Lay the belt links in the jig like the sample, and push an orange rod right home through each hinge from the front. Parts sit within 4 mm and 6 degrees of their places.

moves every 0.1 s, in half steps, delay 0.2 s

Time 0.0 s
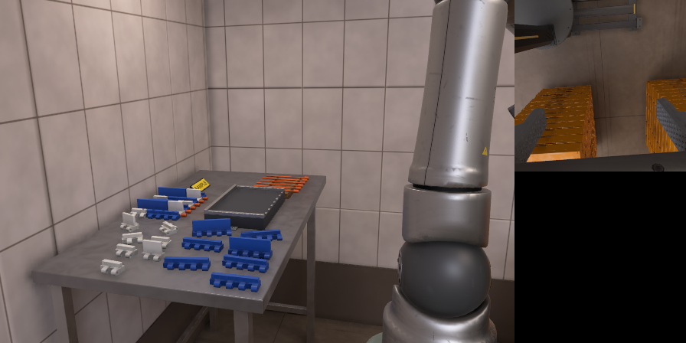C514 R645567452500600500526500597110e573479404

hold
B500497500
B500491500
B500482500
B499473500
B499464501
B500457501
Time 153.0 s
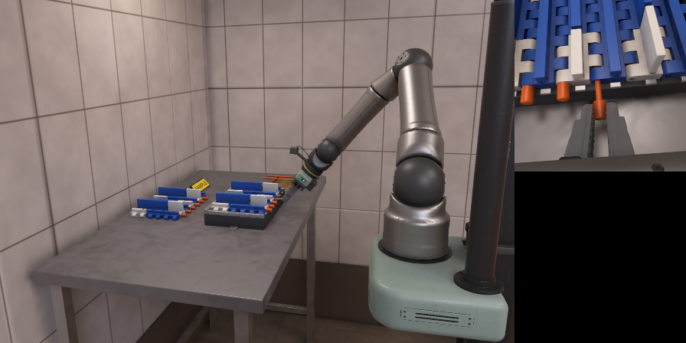C514 R521618609438577518528500596012e608509561

R488500503
hold
hold
R500500500500500500513
hold
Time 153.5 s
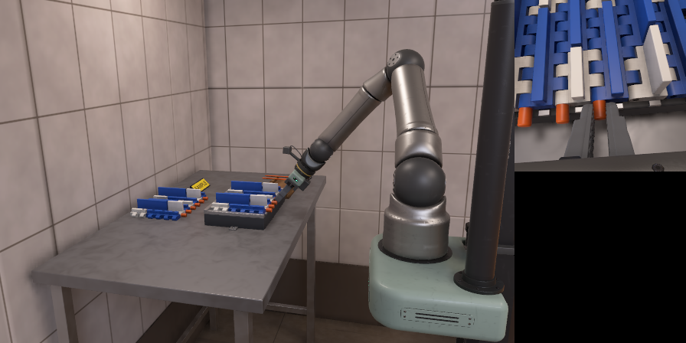C514 R516618610438577518528500596012e604509562

hold
hold
R502496500
R511484502e496484484
R521470510e499474476
R535466537502500500500
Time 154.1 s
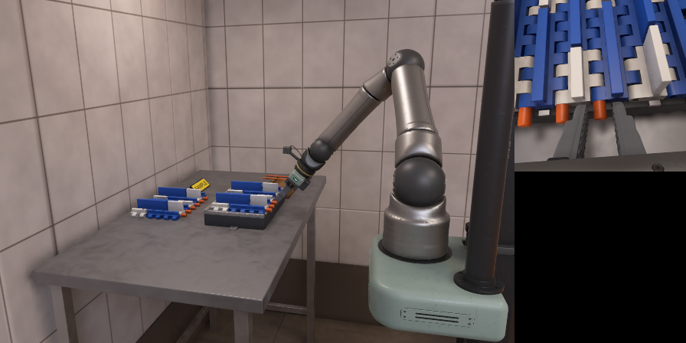C514 R516618610438577518528500596025e604509562

R548470567506500499500
R548482585506500499500
R544494594505500497500
R541504599505502497500
R541506597506502499500
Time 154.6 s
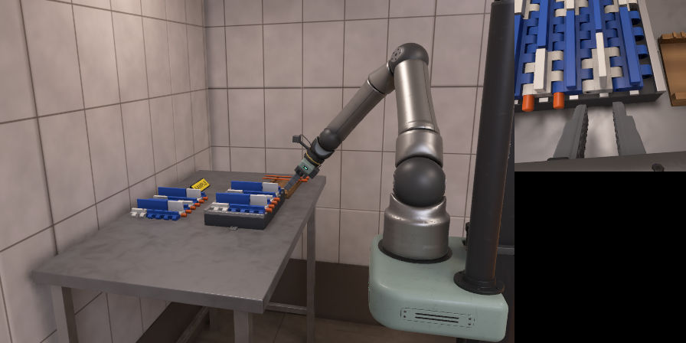C514 R527610623439576520528497596025e605506559

R541506597508500498500
R541506599508502498500
R541504597506502499500
R541504597506502499500
R541506597508502498500
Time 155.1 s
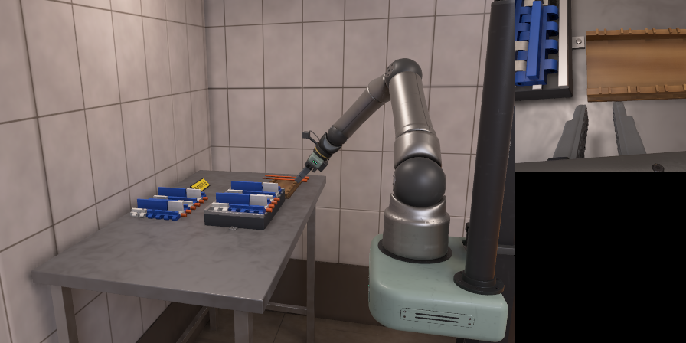C514 R538612651441577525528491595025e605517568

R539506596508502498500
R536510592506502499500
R533518583506500499500
R524524560506500499500
R516524535
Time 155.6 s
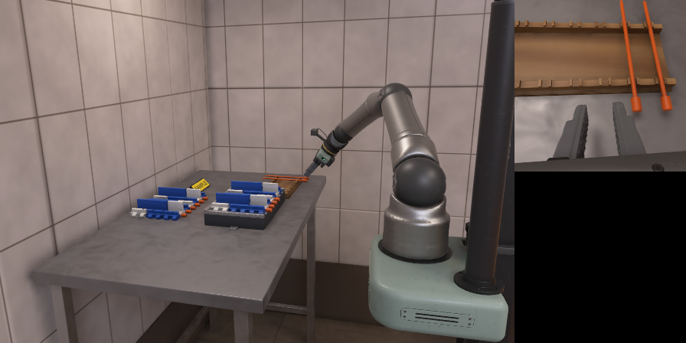C514 R549613678442576530529485595025e602535579

R507514515
R501504506
hold
hold
R491510504500502500500
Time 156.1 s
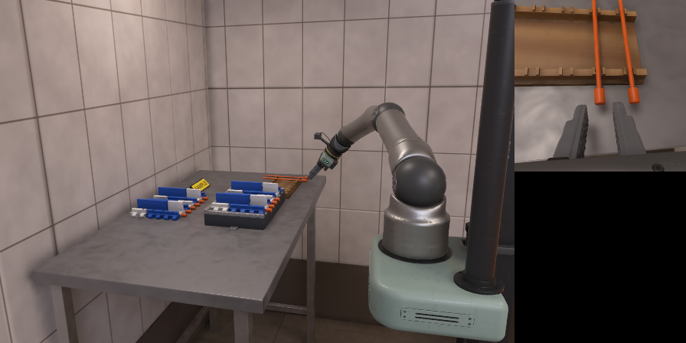C514 R553618687443576531529483594025e600547583

R481522508
R480526511502502500500
R486522509
R489512505
R494506501
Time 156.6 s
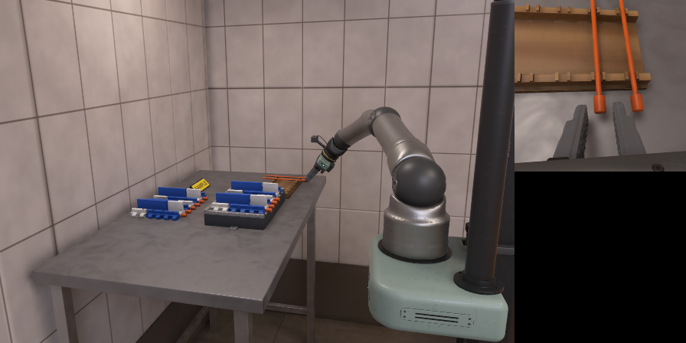C514 R550622688443576532530482594025e598551584

R500500502
hold
hold
R500500500500500500476
hold
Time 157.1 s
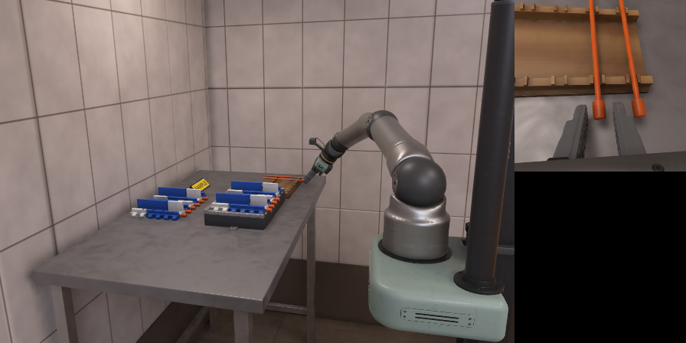C514 R549624689443575533530482594025e596553585

hold
hold
R501498498
R513490493
R525478486
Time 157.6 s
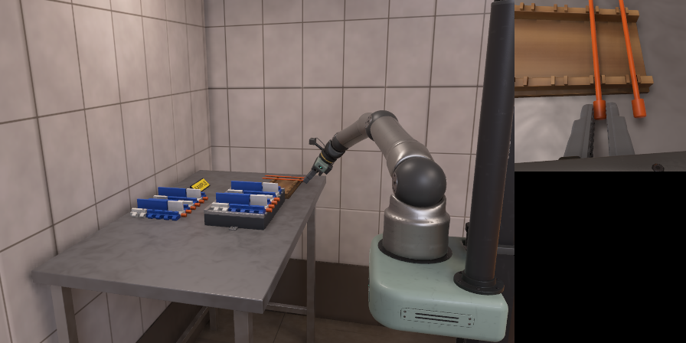C514 R549624689443576533530482594012e596553585

R537468463499500502500
R544462441497498503500
R541466421494498501500
R526476410494498501500
R516482402494498501500
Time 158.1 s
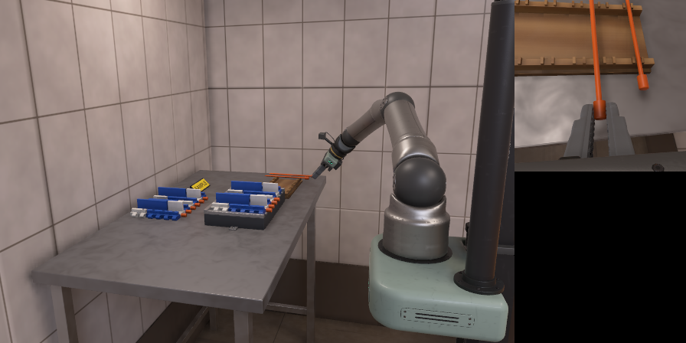C514 R556617681442575532530483594012e606539580

R514486400492498502500
R512490401492498502500
R512490401492498502500
R510490399492498502500
R510490401492498502500e521450448
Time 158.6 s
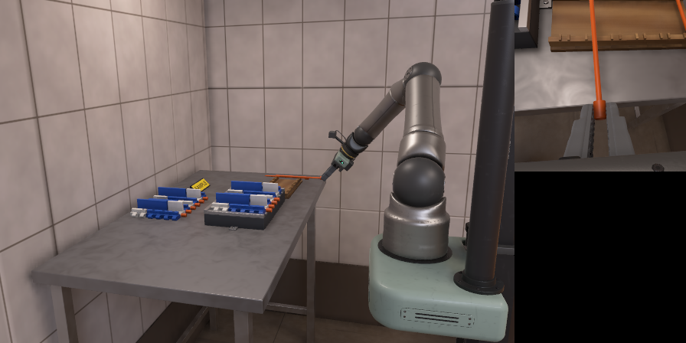C514 R562612652441576527530489595012e618518566

R510490401494498501500e520454446
R510490401495498503500e522458446
R511494403493498504500e521464448
R507500406492498502500e520472452
R502518418494498501500e522488470
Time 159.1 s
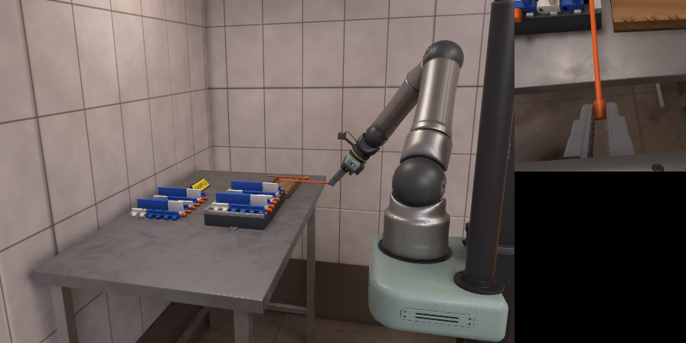C514 R565609624439576522529495596012e625504550

R497536435496498501500
R493542463496498501500
R493536485
R495522497
hold
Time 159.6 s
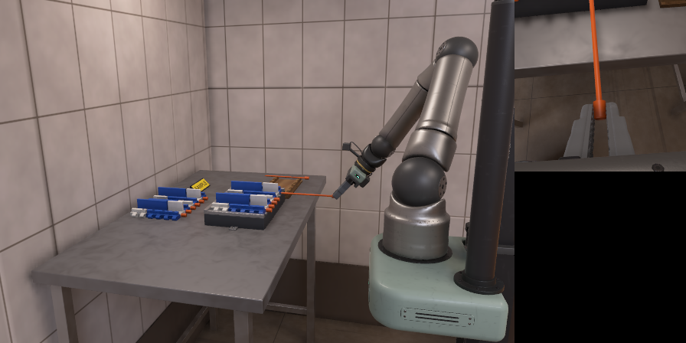C514 R565617606438577518527500596012e631503544

hold
hold
R492500502
R484500504
R481500506
R477498507500502500500
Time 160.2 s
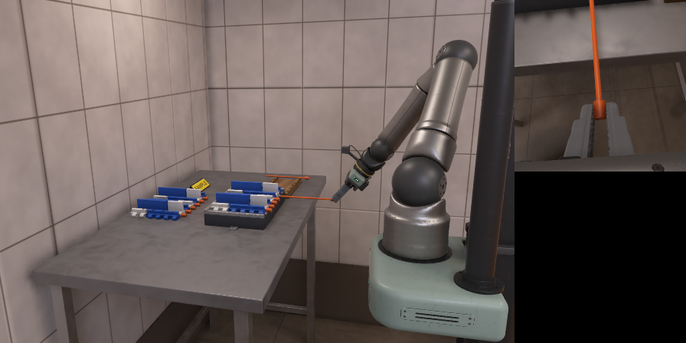C514 R564618606438577518527500596012e632505546

R463498510
R452500515
R442500517
R437500519
R435500519
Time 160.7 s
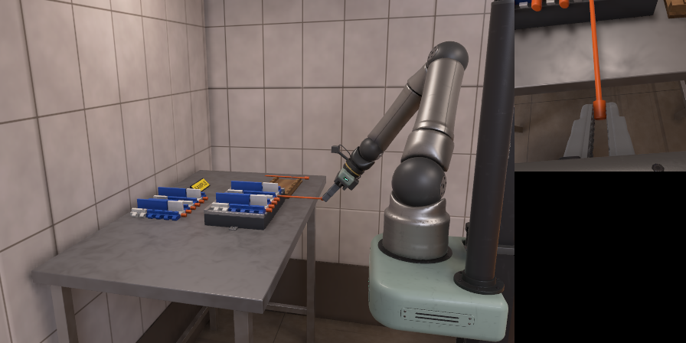C514 R555618609439577518528500596012e627505550

R435500519
R434498517
R434498517
R437498519
R439500518
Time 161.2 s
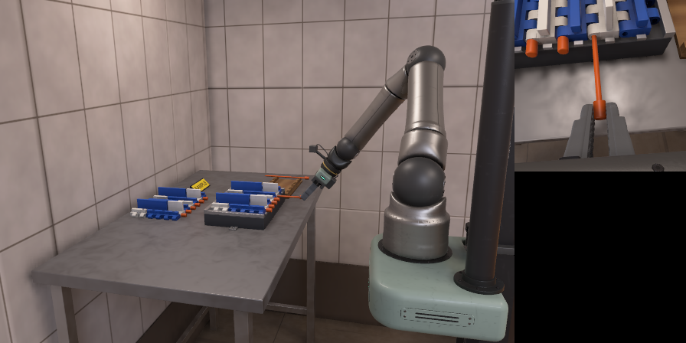C514 R537618614439577518528500596012e615507558

R448500514
R461500509
R473500508
R481500506
R490500502
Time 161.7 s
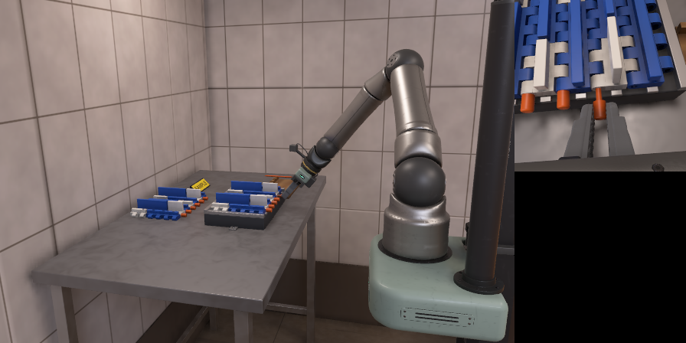C514 R522618618439577518528500596012e603509562

R498500500
hold
hold
R500498500500500500512
hold
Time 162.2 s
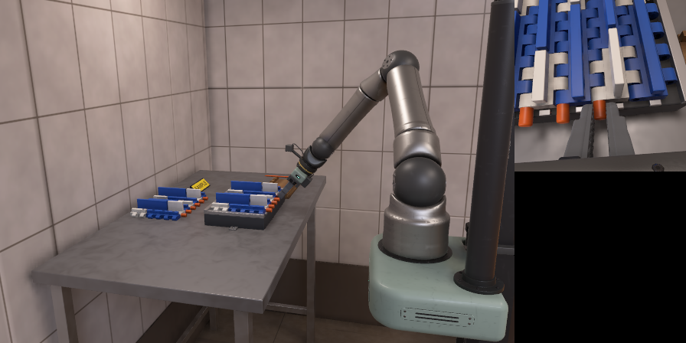C514 R519618619438577518528500596012e601510563

R500500500
hold
R504492501
R515478503
R529470520503500497500
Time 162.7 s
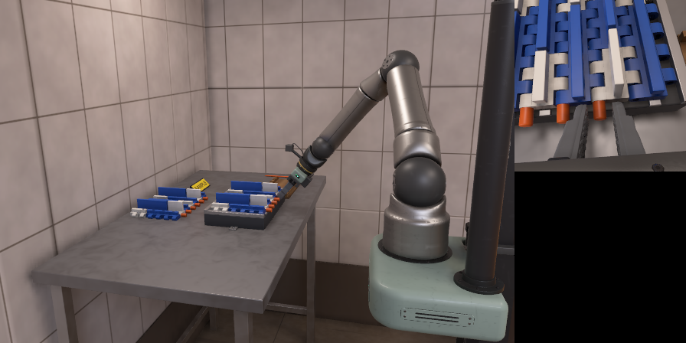C514 R519618619439577518528500596024e601510563

R542468550507500496500
R546476576512500497500
R547492590514500497500e504518516
R542506595515500494500
R539508596515502494500
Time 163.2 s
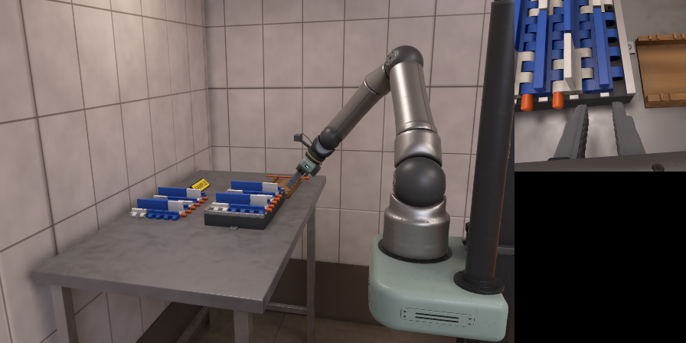C514 R529611632440577524528493596024e603507560

R543508597516502496500
R541510597516500496500
R540510595516502496500
R539508596516502496500
R540508595515502494500
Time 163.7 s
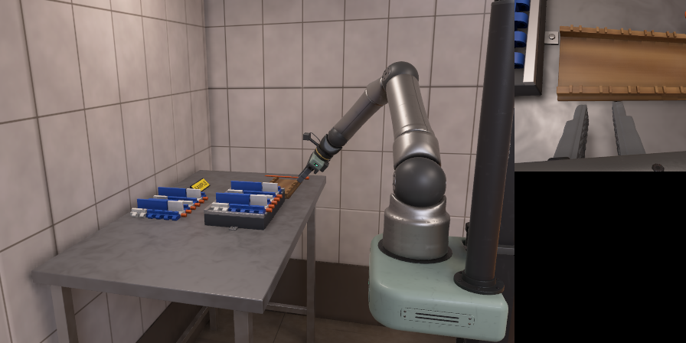C514 R540613659444575534528478593024e603517569

R539510596515502494500
R540510591516500496500
R539512589516500496500
R532514575514502497500
R520514551510502498500
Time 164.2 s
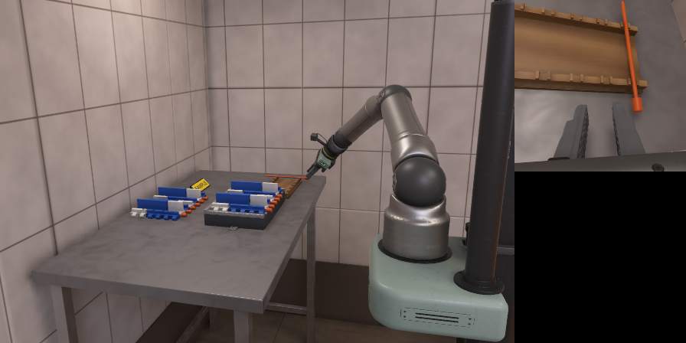C514 R552616685447572545527464589024e603534578

R513510530
R505506511
hold
hold
hold
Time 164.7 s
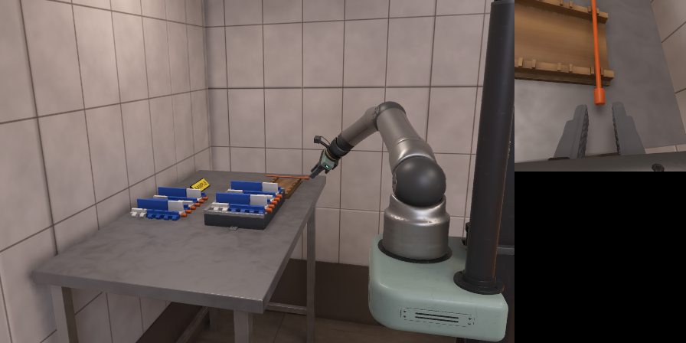C514 R556619695448570549527458587024e601546583

R492510508502500500500
R483520514
R479524517
R485518514500502500500
R492512508
